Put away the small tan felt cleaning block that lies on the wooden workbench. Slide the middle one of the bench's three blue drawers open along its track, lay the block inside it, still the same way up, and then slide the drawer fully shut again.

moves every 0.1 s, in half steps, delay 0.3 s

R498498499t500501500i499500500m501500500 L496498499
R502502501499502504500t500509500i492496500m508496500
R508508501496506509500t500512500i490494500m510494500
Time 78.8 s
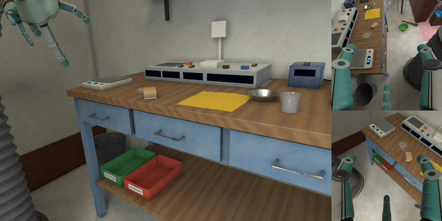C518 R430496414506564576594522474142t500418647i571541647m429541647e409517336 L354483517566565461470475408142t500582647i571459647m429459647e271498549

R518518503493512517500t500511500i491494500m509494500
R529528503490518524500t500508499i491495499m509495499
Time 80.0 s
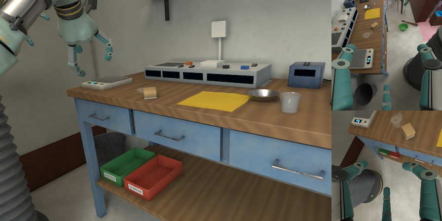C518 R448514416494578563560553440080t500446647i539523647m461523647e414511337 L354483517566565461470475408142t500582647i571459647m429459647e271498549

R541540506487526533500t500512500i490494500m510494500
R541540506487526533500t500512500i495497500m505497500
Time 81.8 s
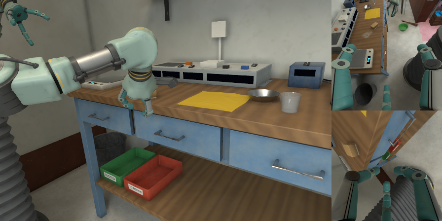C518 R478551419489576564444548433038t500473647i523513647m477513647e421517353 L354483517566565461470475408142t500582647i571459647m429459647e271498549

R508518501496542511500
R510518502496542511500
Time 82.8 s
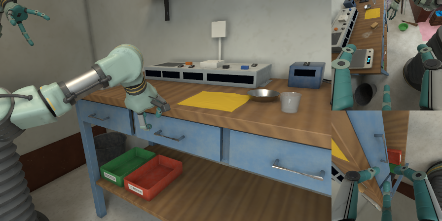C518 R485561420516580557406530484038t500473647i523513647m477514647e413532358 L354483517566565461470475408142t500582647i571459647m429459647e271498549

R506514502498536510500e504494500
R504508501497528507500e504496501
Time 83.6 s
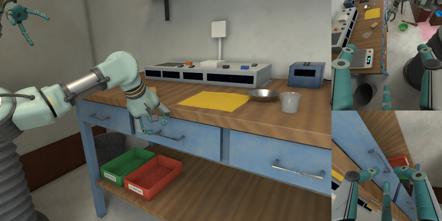C518 R488566420526584547403520516038t500473647i523513647m477514647e414531356 L354483517566565461470475408142t500582647i571459647m429459647e271498549

hold
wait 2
R496494499
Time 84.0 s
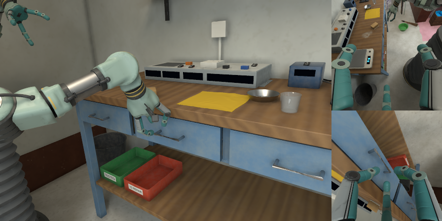C518 R488566421526584547403520516038t500473647i523513647m477514647e414531356 L354483517566565461470475408142t500582647i571459647m429459647e271498549

R496492499
R496492499
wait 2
R505510509
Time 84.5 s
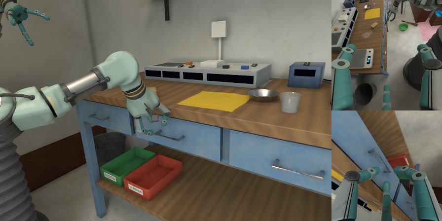C518 R488566420526584547403520516038t500473647i523513647m477514647e414530356 L354483517566565461470475408142t500582647i571459647m429459647e271498549

R514526519
R522544530e518502535
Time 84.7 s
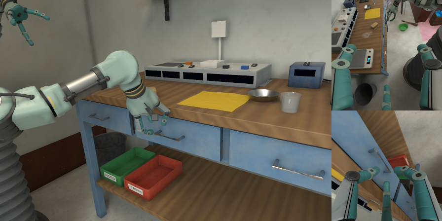C518 R487566420526584547403520516038t500473647i523513647m477514647e414530356 L354483517566565461470475408142t500582647i571459647m429459647e271498549

R527554535e522500541
R526554532
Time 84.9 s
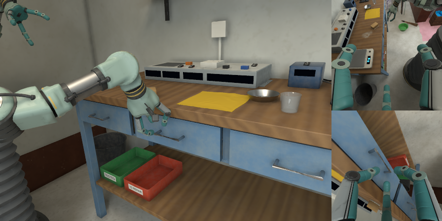C518 R488567421526584547403520516038t500473647i523513647m477514647e414530357 L354483517566565461470475408142t500582647i571459647m429459647e271498549

R519546527t500504500i496498500m504498500
R514538523t500505500
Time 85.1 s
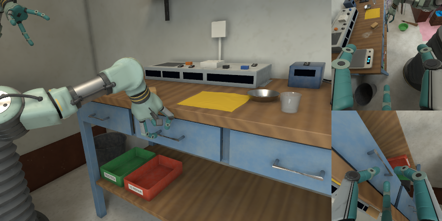C518 R491573425525584547403520516038t500473647i523513647m477513647e416531361 L354483517566565461470475408142t500582647i571459647m429459647e271498549

R510530519t500505500i495497500m505497500
R504518512t500505500i495497500m505497500
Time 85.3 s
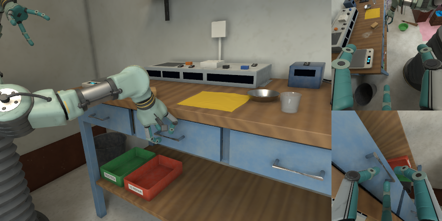C518 R494578428525584547403520516037t500474647i523513647m477513647e417532366 L354483517566565461470475408142t500582647i571459647m429459647e271498549

Rt500505500i495497500m505497500
R498498499t500505500i495497500m505497500
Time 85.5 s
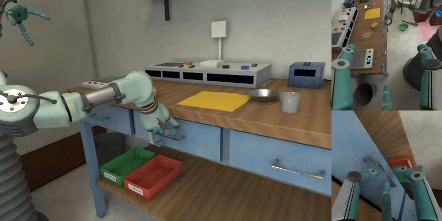C518 R495582430525584547403520516030t500478647i520512647m480512647e418533369 L354483517566565461470475408142t500582647i571459647m429459647e271498549

Rt500505500i495497500m505497500
Rt500505500i495497500m505497500
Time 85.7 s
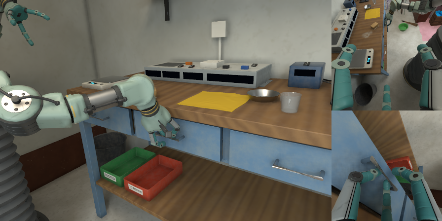C518 R495583431525584547403520516023t500481647i517510647m483510647e418533370 L354483517566565461470475408142t500582647i571459647m429459647e271498549

Rt500505500i495497500m505497500
R493496495t500499500i495497500m505497500
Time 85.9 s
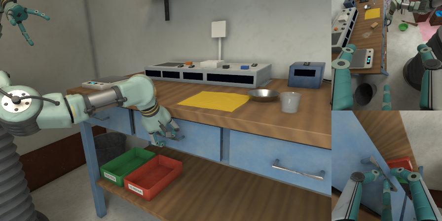C518 R495583431526584547403520516019t500483647i515509647m485509647e418533370 L354483517566565461470475408142t500582647i571459647m429459647e271498549

R482496480t500499500i495497500m505497500
R468496461i495497499m506497499
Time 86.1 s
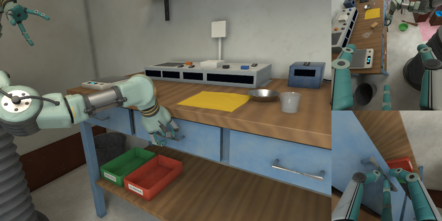C518 R495583431526584547403520516012t500486647i512507647m488507647e418533370 L354483517566565461470475408142t500582647i571459647m429459647e271498549

R452496438i495497499m508497498
R441498422t500506497i494497496m509497495e451510422
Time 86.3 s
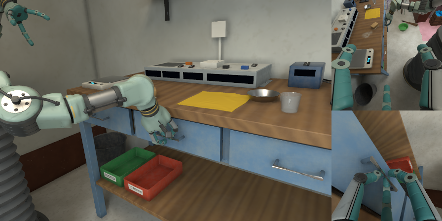C518 R495583430526584547403520516010t500485647i510506647m489505648e418533370 L354483517566565461470475408142t500582647i571459647m429459647e271498549

R432498412t500512494i489493492m516493490e441508416
R429498409t500517491i483490487m521491485e435506416
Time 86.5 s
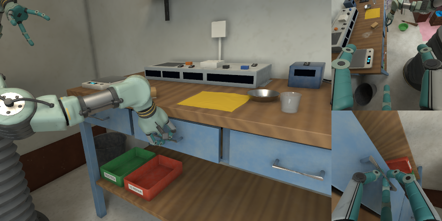C518 R491583426526584547403521516007t500484647i506504647m489504648e414534363 L354483518566565461470475408142t500582647i571459647m429459647e271498549

R425496408t500514493m519493488e432500417
R425496408m518493489e428498422
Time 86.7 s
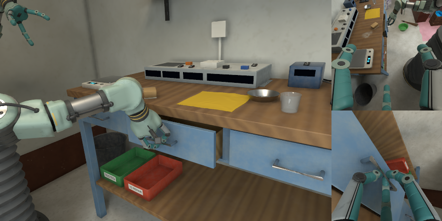C518 R485583418526584547403521516002t500487646i505503645m492502646e409535355 L354483517566565461470475408142t500582647i571459647m429459647e271498549

R425494408m517493489e426496427
R426494410e424494433
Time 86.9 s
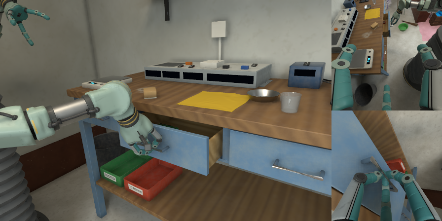C518 R481583411526584547403521516000t500490645i505502645m494500645e405535351 L354483517566565461470475408142t500582647i571459647m429459647e271498549

R426494410e421492438
R430494416e426490447
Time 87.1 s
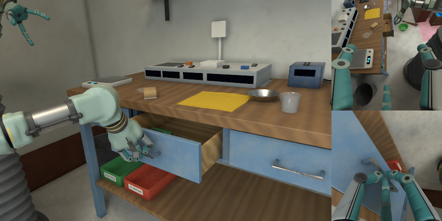C518 R473583401526584547403521516000t500490645i505501645m494500645e395535340 L354483517566565461470475408142t500582647i571459647m429459647e271498549

R442494429e439490458
R458494449t500510495i485493490m516494490e457492472
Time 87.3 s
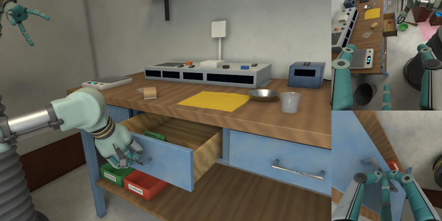C518 R466583393526584547403521516000t500490645i505501645m494500645e387535334 L354483517566565461470475408142t500582647i571459647m429459647e271498549

R475494471t500501498i496499496m505500496
Rt500489501i511508501m490509501
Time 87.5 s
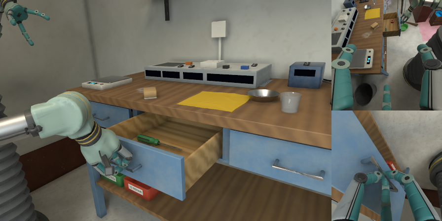C518 R461583386526584547403520516000t500490645i505501645m494500645e381534329 L354483517566565461470475408142t500582647i571459647m429459647e271498549

Rt500484502i518512502m483513502
Rt500483502i519512502m484513502
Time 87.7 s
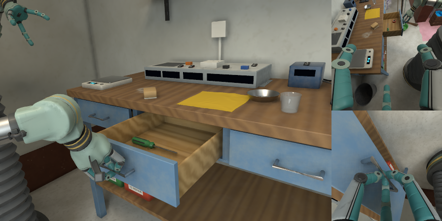C518 R459583383526584547403520516000t500490645i505501645m494500645e379534328 L354483517566565461470475408142t500582647i571459647m429459647e271498549

Rt500491501i513508501m487509501
R498498499t500497500i505503500m494504500
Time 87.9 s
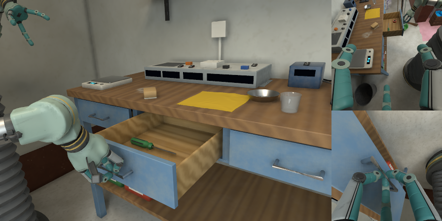C518 R458583382526584547403520516015t500481645i512507645m488506645e378533327 L354483517566565461470475408142t500582647i571459647m429459647e271498549

Rm498501500
Rt500501500
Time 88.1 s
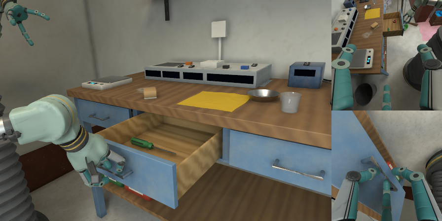C518 R458583382526584547403520516037t500472646i523513646m478513647e378533327 L354483517566565461470475408142t500582647i571459647m429459647e271498549

R498496499
R492482493
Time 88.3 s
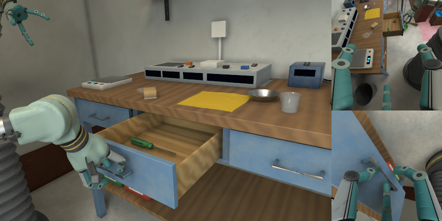C518 R458583382526584547403520516039t500472646i524514646m476514646e378533327 L354483517566565461470475408142t500582647i571459647m429459647e271498549

R485464483t500497500i502501500m497501500
R471434482499502502500t500488500i510506500m490506500
R454412490501504503500t500480500i517510500m483510500
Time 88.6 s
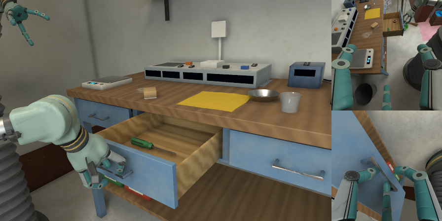C518 R458582382526584547403520516039t500473646i524514646m476514646e377533327 L354483517566565461470475408142t500582647i571459647m429459647e271498549

R440400515503506503500t500481500i517510500m483510500
R431400539503506503500
